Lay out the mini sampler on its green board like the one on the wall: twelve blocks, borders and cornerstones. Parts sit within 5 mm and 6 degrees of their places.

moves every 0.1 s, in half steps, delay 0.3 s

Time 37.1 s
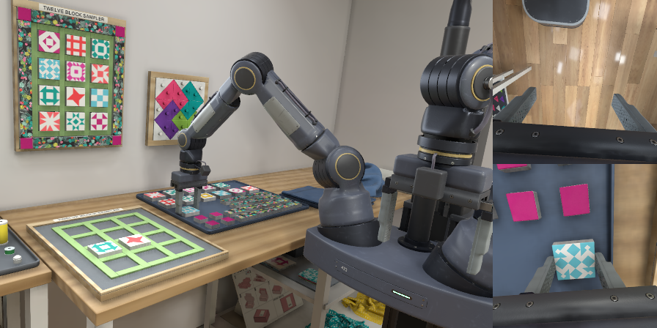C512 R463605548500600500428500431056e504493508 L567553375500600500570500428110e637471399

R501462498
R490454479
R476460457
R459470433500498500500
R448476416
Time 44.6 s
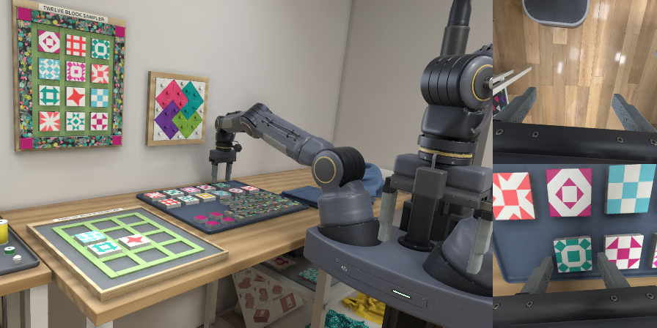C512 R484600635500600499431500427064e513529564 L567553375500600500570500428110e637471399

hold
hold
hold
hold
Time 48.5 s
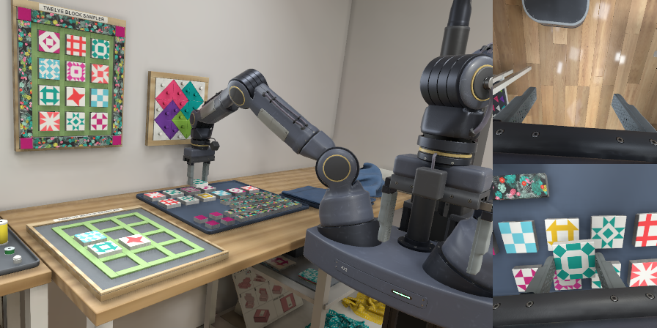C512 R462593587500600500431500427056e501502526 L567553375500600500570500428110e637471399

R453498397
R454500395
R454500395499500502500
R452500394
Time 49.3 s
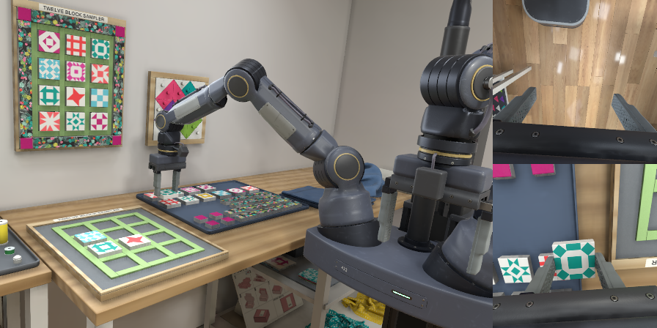C512 R442593545500600500431500428056e499499504 L567553375500600500570500428110e637471399

R460510409
R466510423
R476512444
R484512461
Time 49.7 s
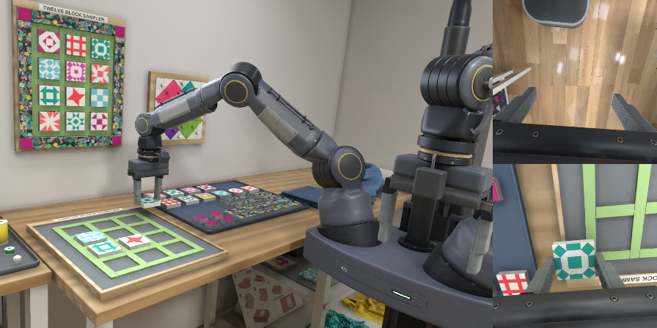C512 R432595524500600500431500428056e497503494 L567553375500600500570500428110e637471399

R494508481
R498502495500502500500
R502498501
hold
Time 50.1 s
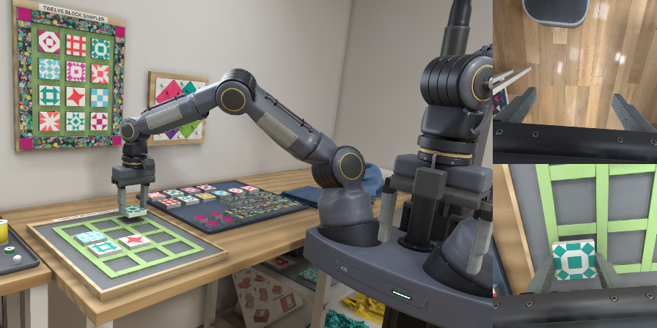C512 R427598513500600500431500428056e495506491 L567553375500600500570500428110e637471399

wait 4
R504496502
hold
hold
R503498499
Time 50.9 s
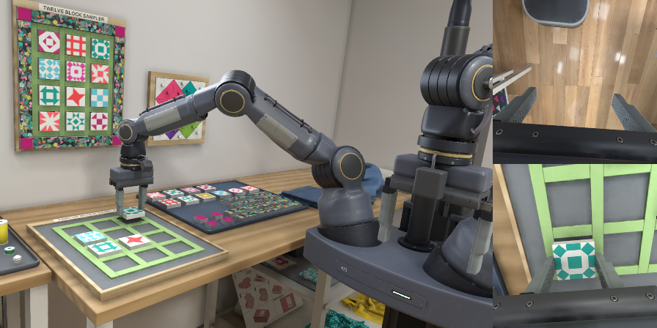C512 R427598513500600500430500429056e495507491 L567553375500600500570500428110e637471399

R503504499
R503514499
R503520499
R503520499
R503514499500500500510
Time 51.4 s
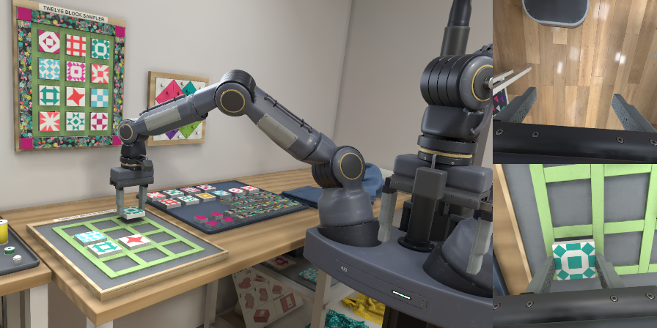C512 R427598513500600500430500429056e494507491 L567553375500600500570500428110e637471399

R502504501500500500507
R502500501
hold
hold
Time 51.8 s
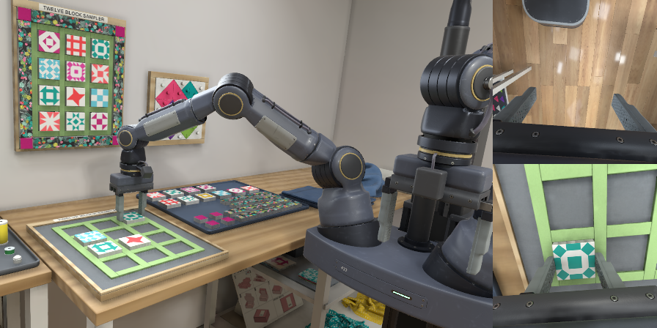C512 R427602513500600500430500429056e494509491 L567553375500600500570500428110e637471399

hold
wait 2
R503480499
R505466504
R512462526
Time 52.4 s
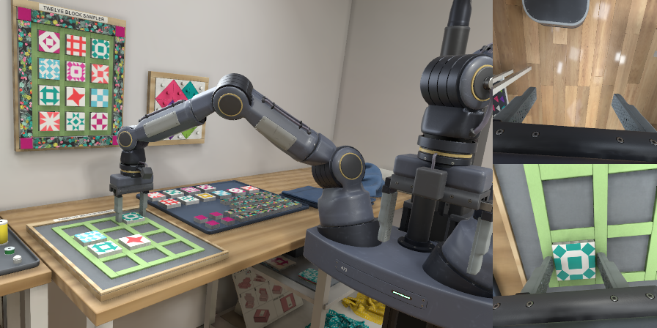C512 R427603513500600500430500429063e493509491 L567553375500600500570500428110e637471399

R521474553
R531482582e507482530
R536488598
R541492607
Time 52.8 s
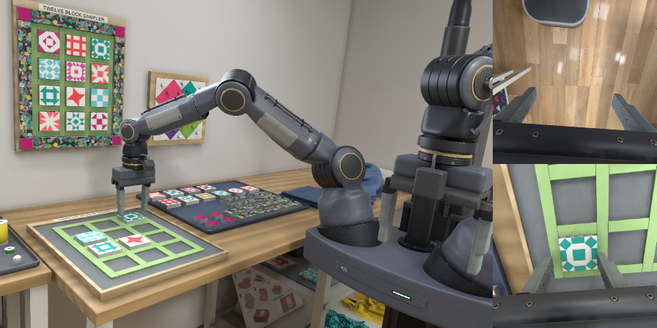C512 R429597518500600500430500429063e495505493 L567553375500600500570500428110e637471399

R541496612500502500500
R541500612
R540506609
R538510599
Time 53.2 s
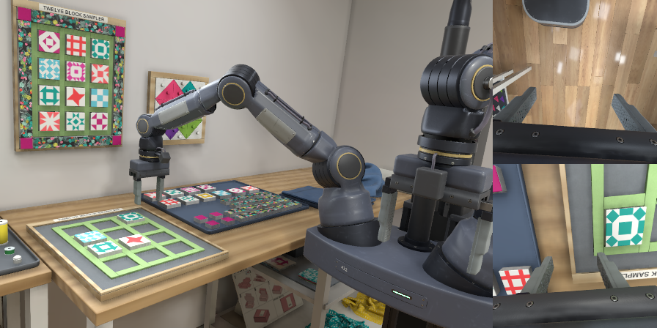C512 R436595539500600500430500429063e497502503 L567553375500600500570500428110e637471399

R533514583
R525516559
R515518538
R507512517
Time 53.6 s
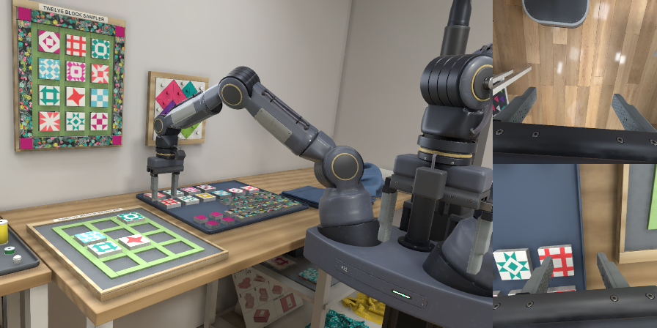C512 R443598559500600500429500429063e496504513 L567553375500600500570500428110e637471399

R504504506502502501500
hold
hold
R503506499
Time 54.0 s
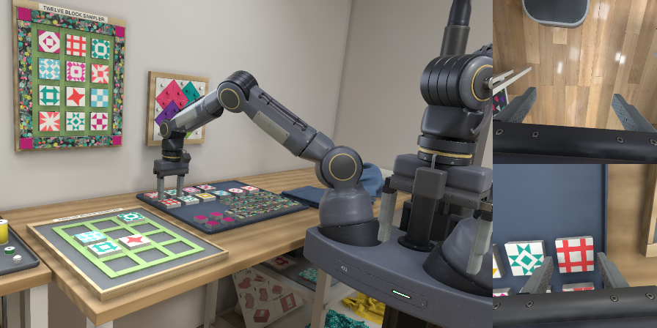C512 R445601564500600500429500429063e496506516 L567553375500600500570500428110e637471399

R503516499
R503522499
R502518501
R502510501
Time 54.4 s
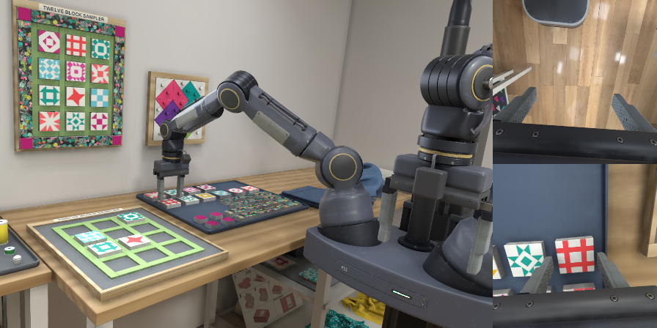C512 R445602564500600500429500430063e495507516 L567553375500600500570500428110e637471399

R503502499
R503498499
R503498499499500502488
hold
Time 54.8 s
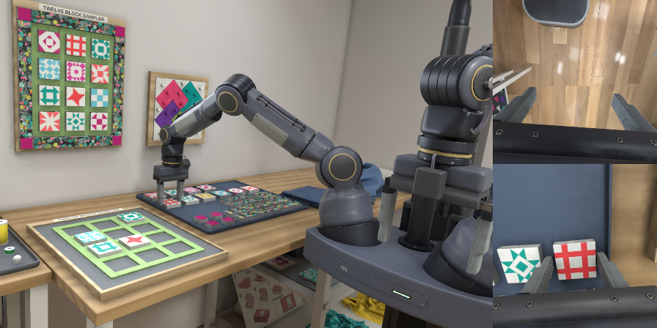C512 R445605564500600500429500430063e494508517 L567553375500600500570500428110e637471399

hold
hold
hold
hold
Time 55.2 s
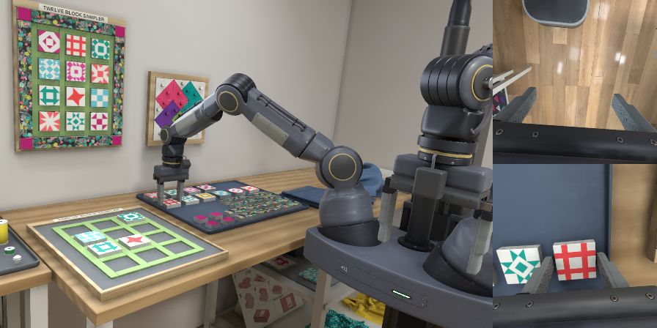C512 R445605564500600500429500430063e495508517 L567553375500600500570500428110e637471399

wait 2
R502478501
R502462496
R494454481e507484481
R483464458
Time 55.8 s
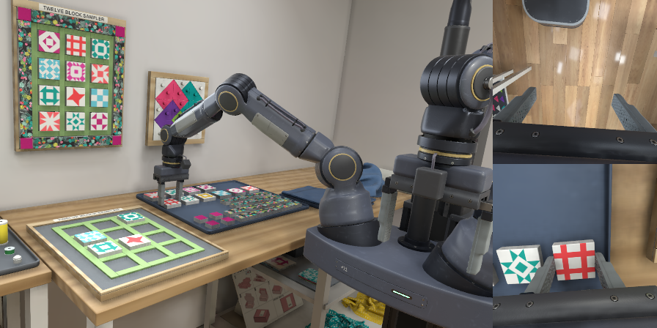C512 R445604564500600500429500430056e495507517 L566553375500600500570500428110e637471399

R468470433
R461476416500498500500
R459484406
R456490403
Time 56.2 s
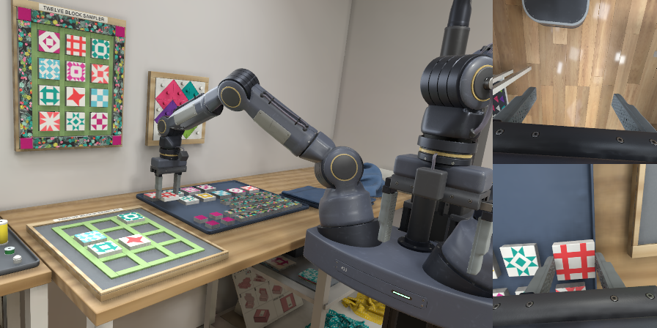C512 R441596556499600500429500430056e496504511 L567553375500600500570500428110e637471399

R454492404
R455496402
R456498400
R456500400
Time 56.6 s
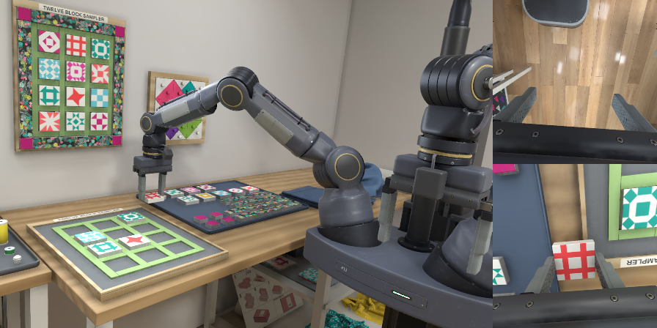C512 R432594537500600500429500429056e495504502 L567553375500600500570500428110e637471399

R456500400
R456504407500498500500
R460506413
R466508428
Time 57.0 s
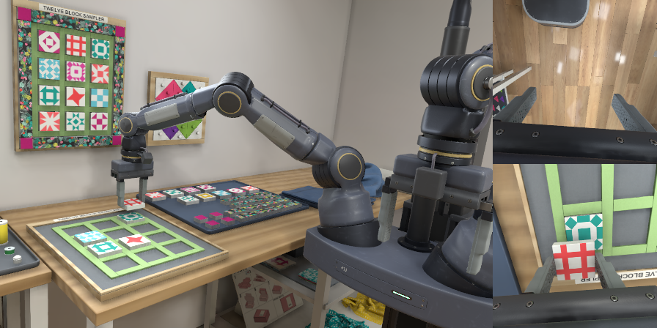C512 R422594517500600500429500429056e493509494 L567553375500600500570500428110e637471399

R475510446
R485510462
R495506482
R499500493
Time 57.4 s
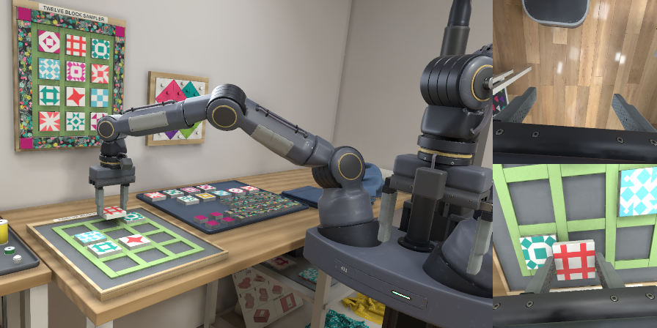C512 R415597502500600500430500429056e490517489 L567553375500600500570500428110e637471399

hold
hold
R504508502
R504518502e495514493
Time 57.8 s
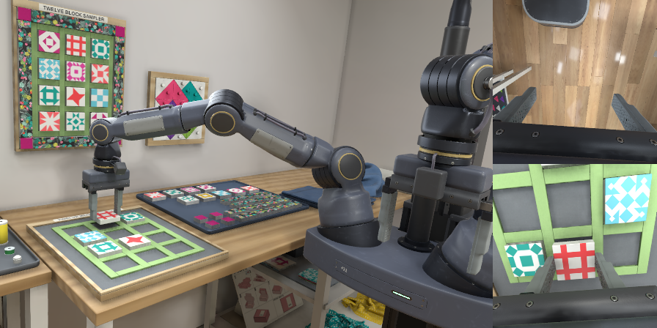C512 R414598499500600500430500429056e489519488 L567553375500600500570500428110e638471399

R502522501
R502518501500500500510
R502508501500500500508
hold
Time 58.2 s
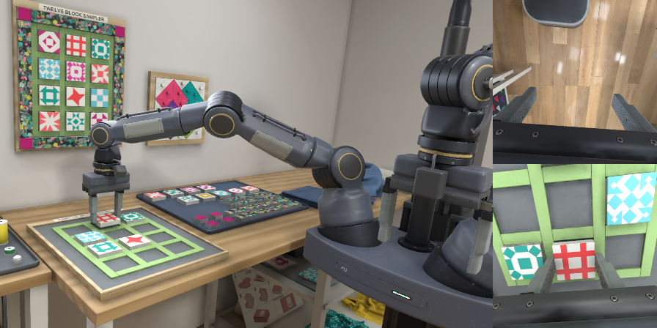C512 R414601499500600500430500429056e488521487 L567553375500600500570500428110e637471399

hold
hold
hold
hold
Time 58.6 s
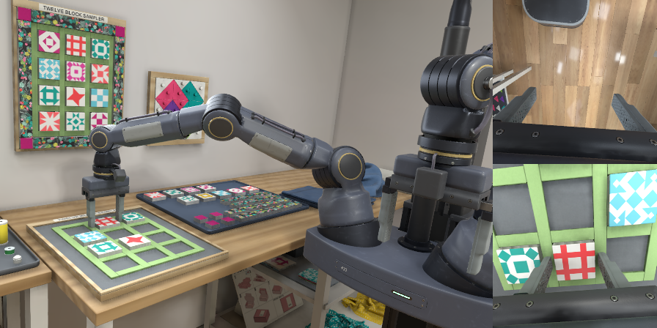C512 R414602499501600500430500429064e488522488 L567553375500600500570500428110e637471399

hold
R502480501
R505466504
R513462524
R524468550
R534474581
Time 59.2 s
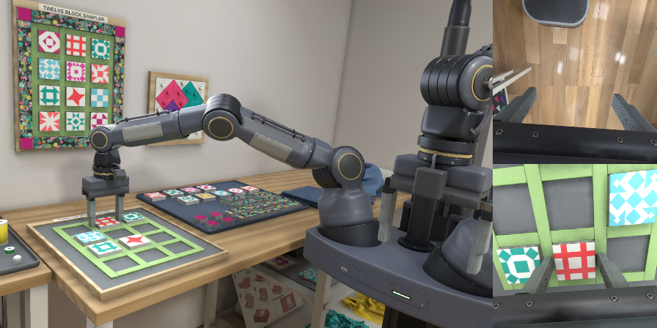C512 R414600499500600500430500429064e489520488 L567553375500600500570500428110e637471399

R541482598
R545486609
R546488610
R547492612
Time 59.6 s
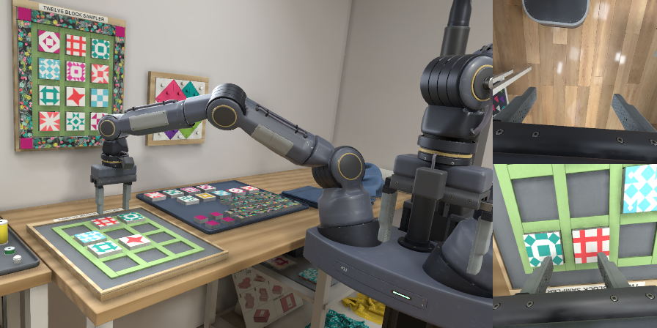C512 R419595511500600500430500429064e491512493 L567553375500600500570500428110e637471399

R546494610e507486544
R546494610e507490544
R546494610e507494548
R545498612e505502554
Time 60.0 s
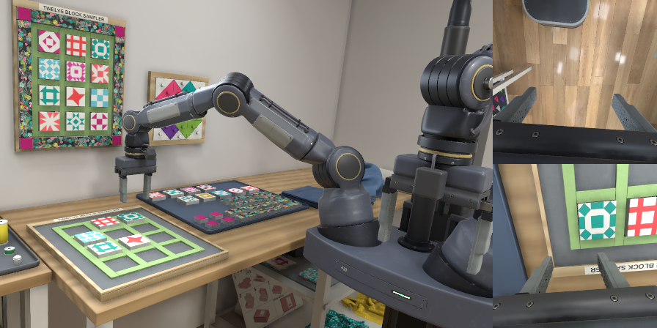C512 R428593534500600500430500429064e494507503 L567553375500600500570500428110e637471399

R545500612
R547500612
R548500611
R546504610
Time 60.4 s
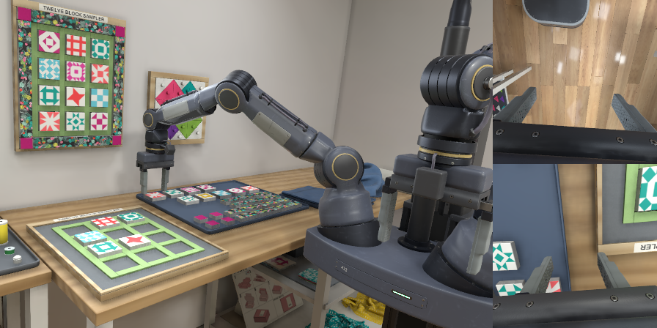C512 R437593557500600500430500429064e495507514 L567553375500600500570500428110e637471399

R545508609
R547510612
R546512610
R541514598
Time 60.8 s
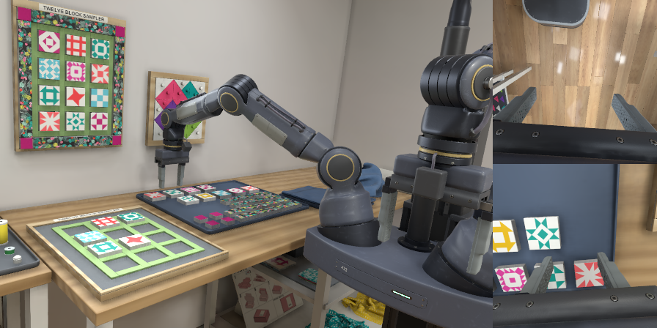C512 R446594580500600500430500428064e496510527 L567553375500600500570500428110e637471399

R533518578
R525520557
R516520535
R511514519
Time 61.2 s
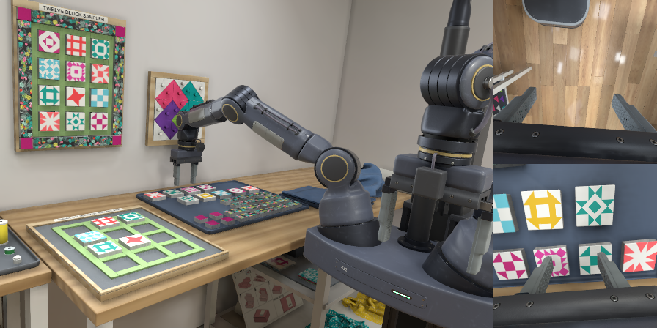C512 R454597601501600500430500428064e499519541 L567553375500600500570500428110e637471399

hold
R502498501
hold
hold
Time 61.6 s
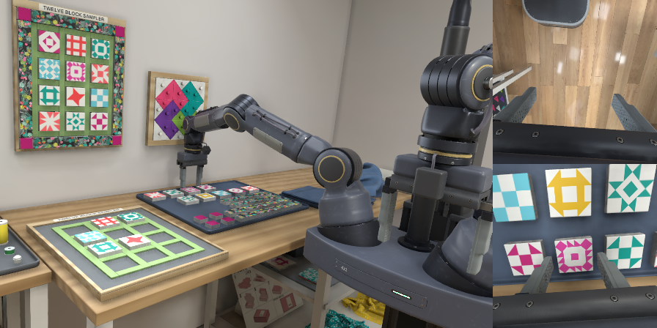C512 R457601608501600500430500428064e499522545 L567553375500600500570500428110e637471399

R503508499
R503518499
R501522498499498502500
R503518499
R503510499
